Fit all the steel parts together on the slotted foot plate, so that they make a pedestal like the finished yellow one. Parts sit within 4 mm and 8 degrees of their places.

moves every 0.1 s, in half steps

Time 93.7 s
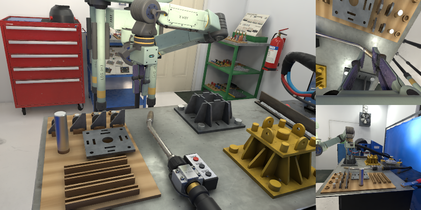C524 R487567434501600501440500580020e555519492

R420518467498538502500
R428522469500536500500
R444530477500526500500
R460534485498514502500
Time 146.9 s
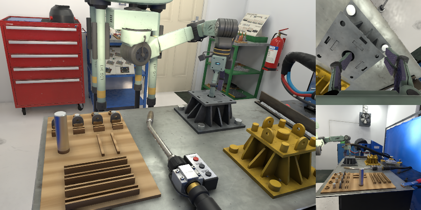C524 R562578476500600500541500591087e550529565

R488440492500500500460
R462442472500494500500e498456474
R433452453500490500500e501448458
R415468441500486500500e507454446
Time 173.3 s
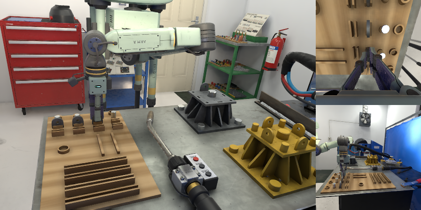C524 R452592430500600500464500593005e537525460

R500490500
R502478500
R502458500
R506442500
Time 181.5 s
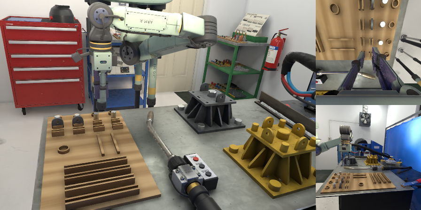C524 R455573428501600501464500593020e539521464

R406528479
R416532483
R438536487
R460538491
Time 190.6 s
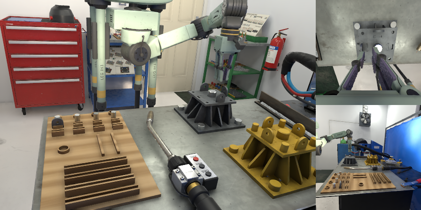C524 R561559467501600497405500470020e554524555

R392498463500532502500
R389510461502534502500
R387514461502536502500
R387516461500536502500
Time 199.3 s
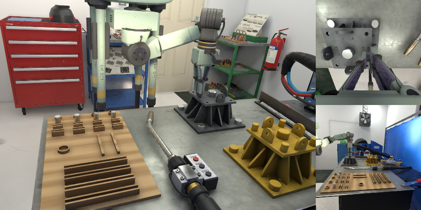C524 R543570459500600501407500464005e558526546

R500508500
R500508500
R500506500
R500506500
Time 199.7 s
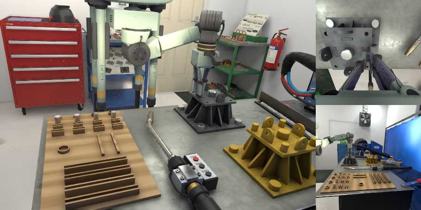C524 R543572459500600501407500464005e558527546

R500504500
hold
hold
R500504500500500500511
hold
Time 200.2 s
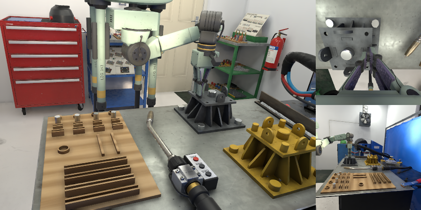C524 R543573459500600500407500464008e558527546

hold
hold
hold
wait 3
R500488500
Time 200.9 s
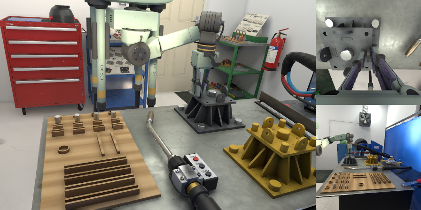C524 R543573459500600501407500464017e558527546

R500472500
R498450500
R488438498500500500516
R452450491
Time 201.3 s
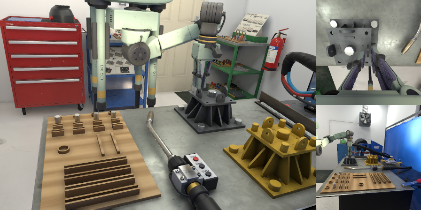C524 R542566459500600500407500464017e557523546

R416474483
R394500479
R392516481
R390526481e515502432
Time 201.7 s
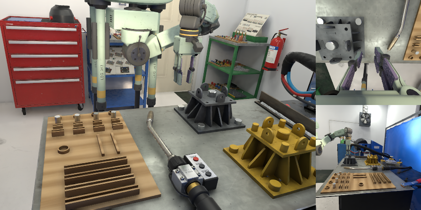C524 R526561456501600501407501464033e556516537

R390530479e517508422
R392532479e513510412
R390532479e509512398
R390532479e506524382
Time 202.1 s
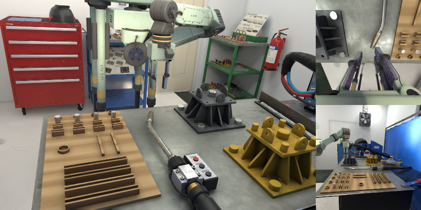C524 R500568451501600501407501464033e558517519

R392532479e494514380
R390534479e486520372
R396536481498500502500e472514380
R404540483e471526386
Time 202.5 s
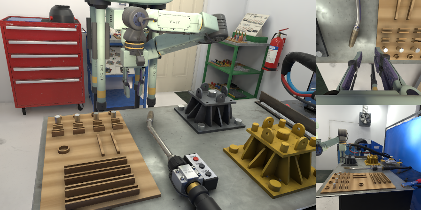C524 R478575447501600501407501464033e555520493

R418542485e467524400
R440542489e473518428
R460542493
R480534496
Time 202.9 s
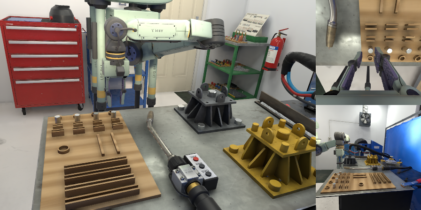C524 R466583445501600500407501464033e549523476

R492526498
R500514500
hold
hold
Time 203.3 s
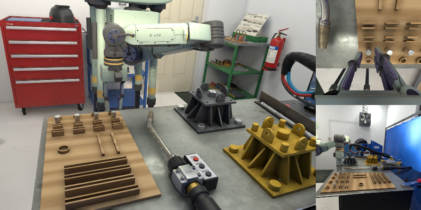C524 R464587444500600500407500464033e549524475

hold
hold
R500506500
R500512500
R500522502
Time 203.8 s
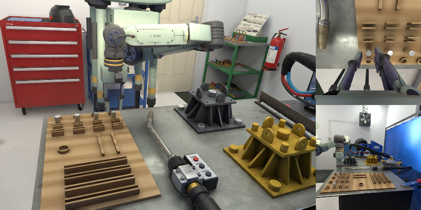C524 R464588444500600500407500464033e549525475

R500528500
R502526500
R500518500500500500467
R500512500
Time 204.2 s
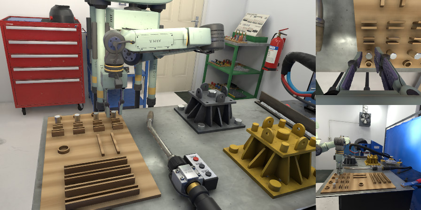C524 R464593444500600500407500464032e549526474

hold
R500502500
hold
hold
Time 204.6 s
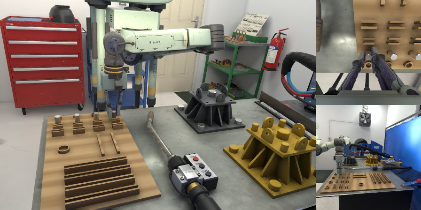C524 R464594444500600500407500464016e549527474

R500490500
R500474500
R504452502
R514436506
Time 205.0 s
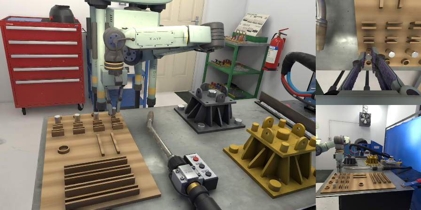C524 R464589445500600500407500464016e549525476

R544434515e527492556
R574442525e545512583
R596454535
R603464539
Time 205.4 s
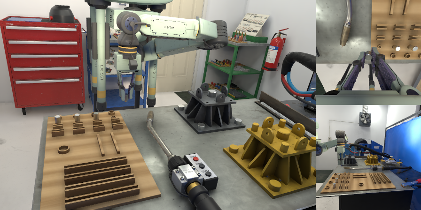C524 R477577449500600499407499464016e557526491

R609470541
R609474541e526514634
R611476539e508490646
R611476541e496484646
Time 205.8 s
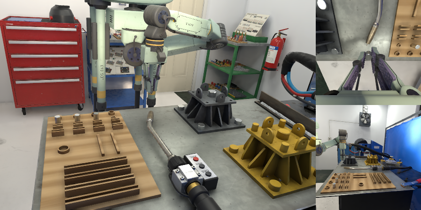C524 R500571458499600500407499464016e563529520

R609476541e484486634
R609476541e472480628
R607476541e465482612
R611474541e459478601
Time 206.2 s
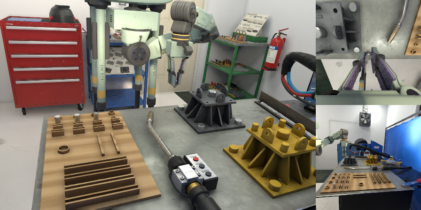C524 R519566465499600500407499464016e558526546

R609476539e465490578
R611476539e465488566
R609482539e469490556
R611488541e475496544
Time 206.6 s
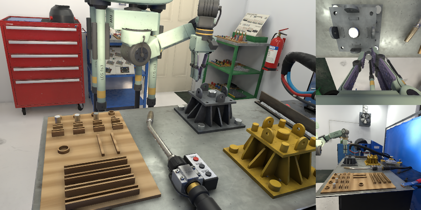C524 R544561474499600500407499464016e551524561

R603504539e472490538
R586520531e480496528
R560534521
R534544512
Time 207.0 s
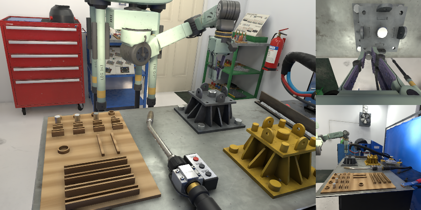C524 R561563481499600500407499464016e547525567

R516542504
R506530500
R500514500
hold
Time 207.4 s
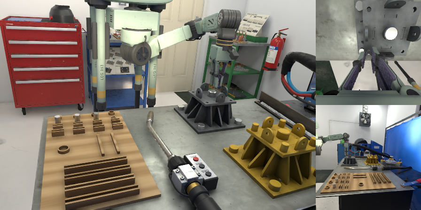C524 R564570482500600500407500464016e548528569

hold
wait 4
R500504498
R500508498
R500510498
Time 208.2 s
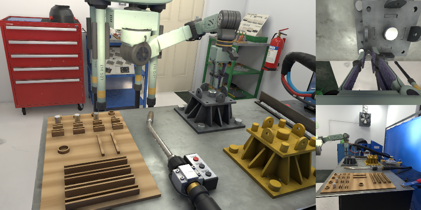C524 R564571481500600500407500464016e548529568

R500508500
R500506500
R500508500
R500508500
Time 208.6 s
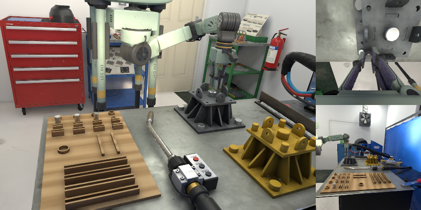C524 R564573481500600500407500464016e548529569

R500508500
R500506500
R500504500
R500502500
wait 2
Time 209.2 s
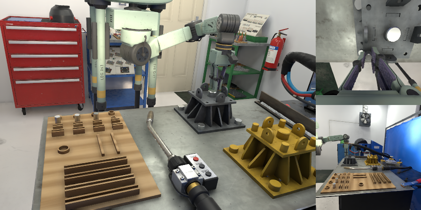C524 R564574481500600500407500464016e548530569

R500504500500500500513
hold
hold
hold
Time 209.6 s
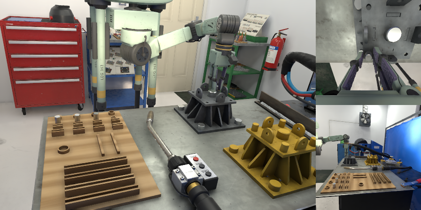C524 R564575481500600500407500464029e548530569

hold
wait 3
R500488500
R500474500
R500452500
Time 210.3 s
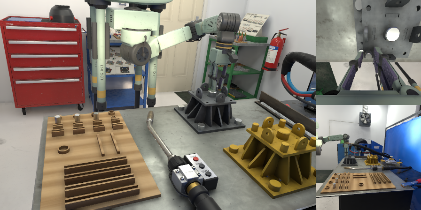C524 R564572481500600500407500464029e548529569

R494438498500500500504
R466442488
R432456475
R408480465
